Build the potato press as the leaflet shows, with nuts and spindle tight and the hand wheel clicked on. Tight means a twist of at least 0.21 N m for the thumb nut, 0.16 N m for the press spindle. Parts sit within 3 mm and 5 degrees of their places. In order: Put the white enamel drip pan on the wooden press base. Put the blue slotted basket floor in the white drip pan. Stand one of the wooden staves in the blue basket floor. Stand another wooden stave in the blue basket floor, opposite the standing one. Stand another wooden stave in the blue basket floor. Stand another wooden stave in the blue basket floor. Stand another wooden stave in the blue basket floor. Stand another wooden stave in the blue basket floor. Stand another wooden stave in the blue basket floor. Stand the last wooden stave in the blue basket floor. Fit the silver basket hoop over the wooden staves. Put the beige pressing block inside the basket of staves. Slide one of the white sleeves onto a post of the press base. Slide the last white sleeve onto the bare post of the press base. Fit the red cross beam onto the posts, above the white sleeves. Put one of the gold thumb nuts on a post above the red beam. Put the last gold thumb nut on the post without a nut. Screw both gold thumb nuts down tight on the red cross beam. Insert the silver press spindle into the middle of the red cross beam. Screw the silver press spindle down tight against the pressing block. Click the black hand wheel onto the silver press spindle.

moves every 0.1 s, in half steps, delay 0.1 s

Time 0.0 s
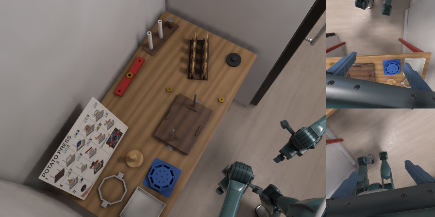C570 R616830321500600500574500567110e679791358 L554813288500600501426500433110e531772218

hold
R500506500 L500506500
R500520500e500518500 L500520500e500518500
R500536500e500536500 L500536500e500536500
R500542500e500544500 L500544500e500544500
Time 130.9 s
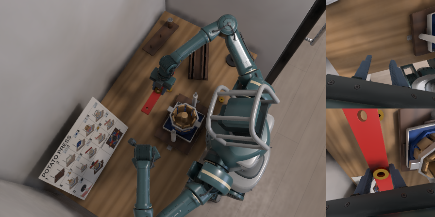C570 R485858402477596484585512449040e559795451 L473851314500600500587500549043e476815241

R570436431
R570436431e527454482
R571436429498500500500e526452478
R569442428e520456476
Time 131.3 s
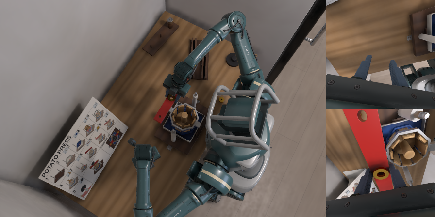C570 R500845387478596484585511449040e565786449 L473851314500600500587500549043e476815241

R566454432e516462475
R549488450499500498500e507476481
R525526473
R507530489
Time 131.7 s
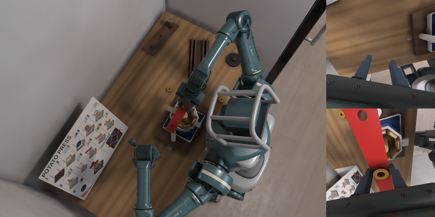C570 R513840374479596483585510448040e569778444 L473851313500600500587500549043e476815241

R501512496
hold
hold
hold
hold
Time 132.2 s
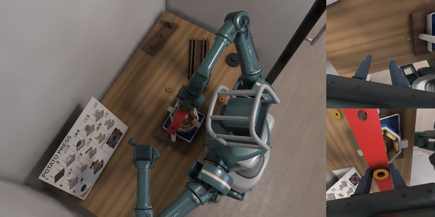C570 R513843373479596483585509448040e567778444 L473851314500600500587500549043e476815241

R502502500495500495500
R503510503490500489500
R501516502
R502522500
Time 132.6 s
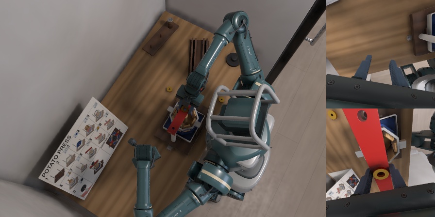C570 R513845374484596479585503448040e567781445 L473851314500600500587500549043e476815241

R502528499
R500532500
R500530502
R500524500
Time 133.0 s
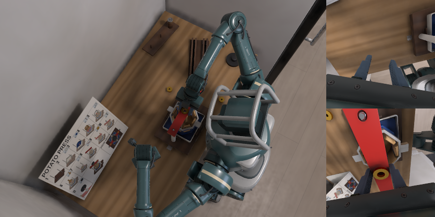C570 R514852373484596478586503448040e565783446 L473851314500600500587500549043e476815241

R500510500
hold
R500498500
hold
R500502500500500500512
hold
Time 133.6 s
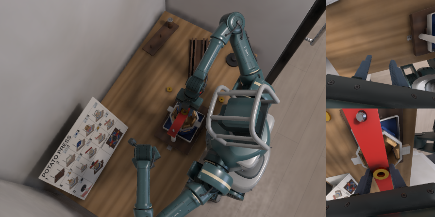C570 R514854373484596479586503448040e563784446 L473851314500600500587500549043e476815241

hold
R500500500
R500496500
R500480500
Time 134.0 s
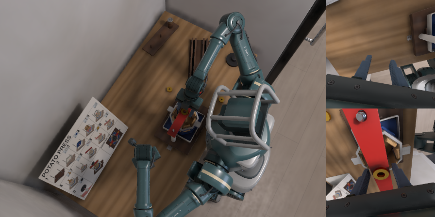C570 R513854373484596479586503448052e563784446 L473851314500600500587500549043e476815241

R502462500500500500494e517488498
R507452504498492501500e525492506
R520454511496480501500
R548476530491452502500
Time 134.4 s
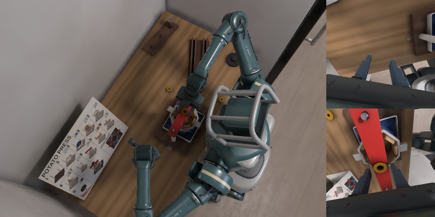C570 R514847374484596478587503450046e566782447 L473851313500600500587500549043e476815241

R575500547485424503500
R593510556481408502500e575594566
R601512560482402498500e574584549
R603516560483400494500e560572533
